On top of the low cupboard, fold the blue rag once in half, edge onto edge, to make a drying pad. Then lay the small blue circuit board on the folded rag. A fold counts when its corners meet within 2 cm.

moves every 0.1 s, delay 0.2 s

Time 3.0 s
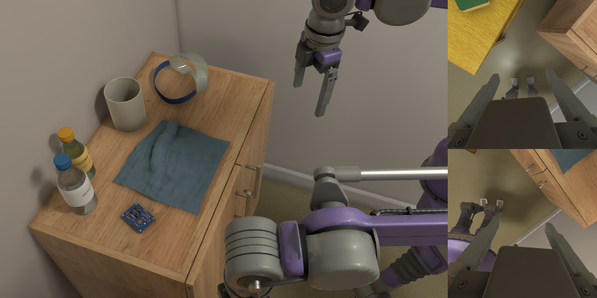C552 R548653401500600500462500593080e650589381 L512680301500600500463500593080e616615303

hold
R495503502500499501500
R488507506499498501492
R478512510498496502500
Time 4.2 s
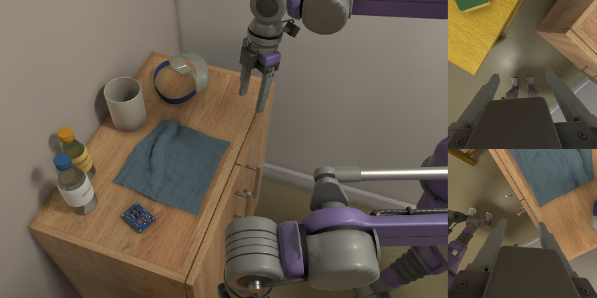C552 R518670415489599490445503583053e624591387 L512680301500600500463500593080e616614303

R458522519496492506494
R458523519497492505500
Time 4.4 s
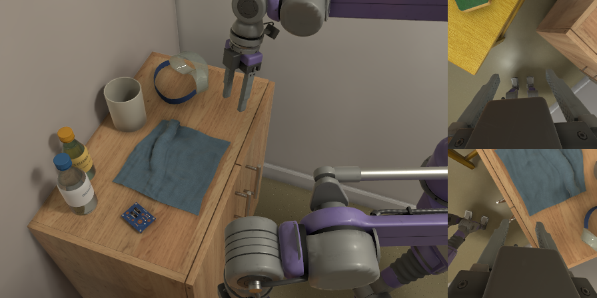C552 R508675419486598486440503580046e615594391 L512680301500600500463500593080e616614303

R458523519497492505494
R457523519496492505500
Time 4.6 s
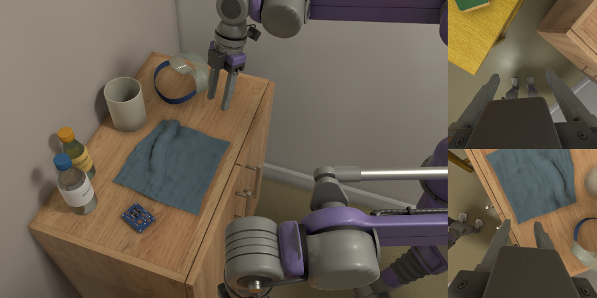C552 R501678422484597482436503577040e606598395 L512680301500600500463500593080e616614303

R458522519496493505492
R458522519496492506500
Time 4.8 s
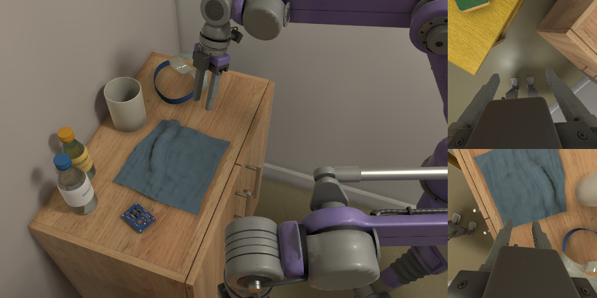C552 R490685428481596478430503571034e597603400 L512680301500600500463500593080e616614303

R459523518496491506500
R464524517497493505500
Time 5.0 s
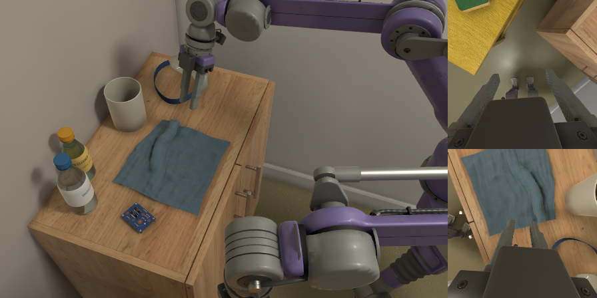C552 R483689431480595475427503568026e589611405 L512680301500600500463500593080e616614303

R471525514498496504500
R477527511
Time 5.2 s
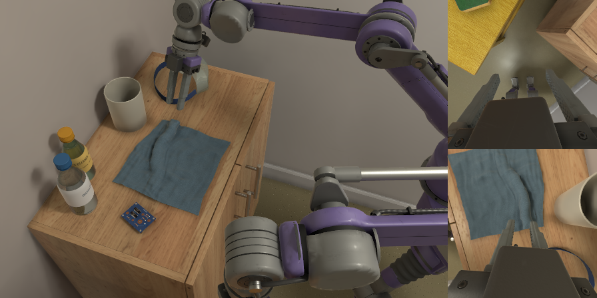C552 R474694435478593470422501563026e581620411 L512680301500600500463500593080e616614303

R481530509500499501497
R485529506500500500497
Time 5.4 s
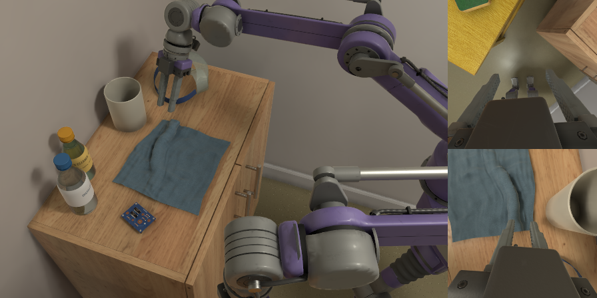C552 R466701439476592468420500560026e576630415 L512680301500600500463500593080e616614303

R490524505
R495515503
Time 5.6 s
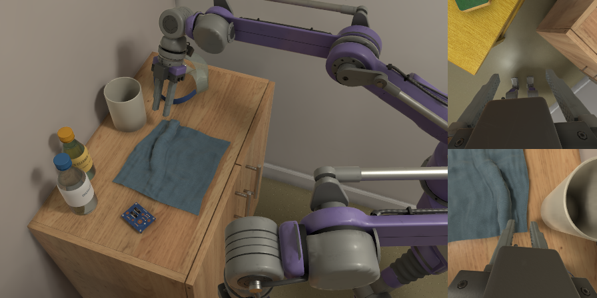C552 R462708441476591467420500559024e572638418 L512680301500600500463500593080e616614303

hold
hold
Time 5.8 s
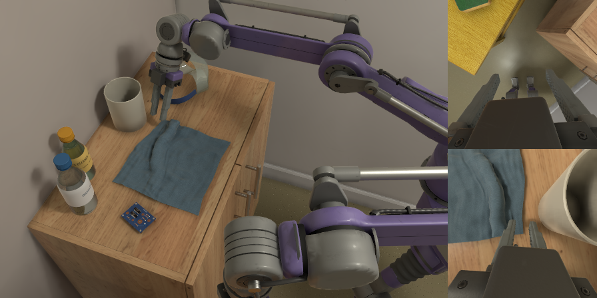C552 R460712442476591467420500560023e570644419 L512680301500600500463500593080e616615303

R500500500
hold
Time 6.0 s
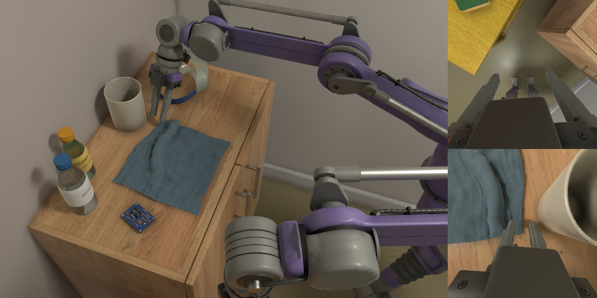C552 R460713442476591468420500560023e569646419 L512680301500600500463500593080e616615303

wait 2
R502502500499500500500
R506506501498500499500
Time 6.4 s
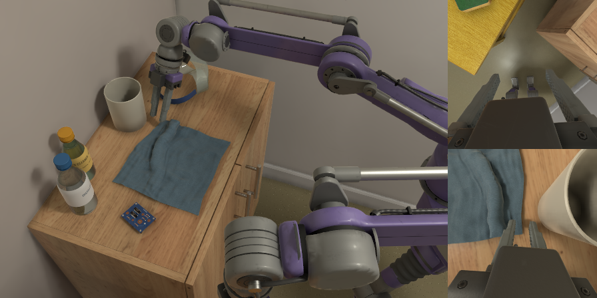C552 R460713442476592468420500560023e569646419 L512680301500600500463500593080e616615303

R506509500498500498500
R501511496
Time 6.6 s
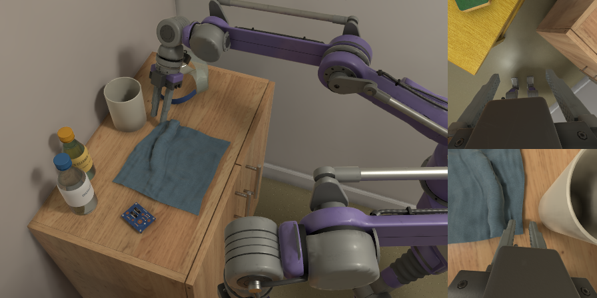C552 R460714442476591467420501560023e569645419 L512680301500600500463500593080e616615303

R497512495
R497510496
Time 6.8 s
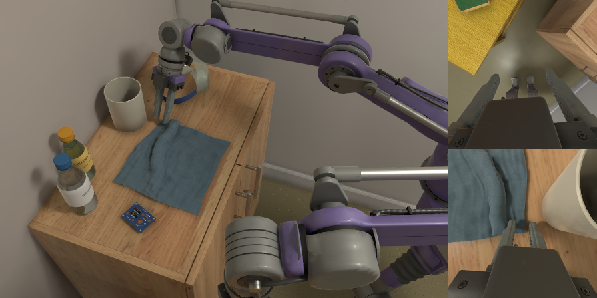C552 R462716442477591466420503560023e569645420 L512680301500600500463500593080e616615303

R498508497
R499507497
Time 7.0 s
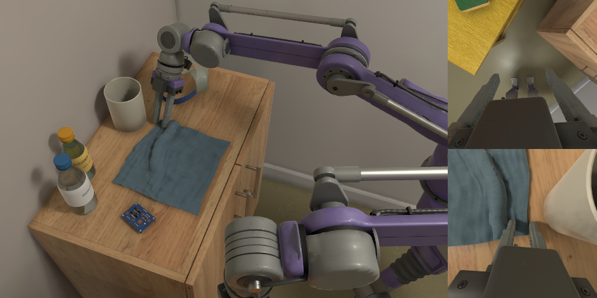C552 R461719441478591465420503560023e569647420 L512680301500600500463500593080e616615303

R499507497
hold
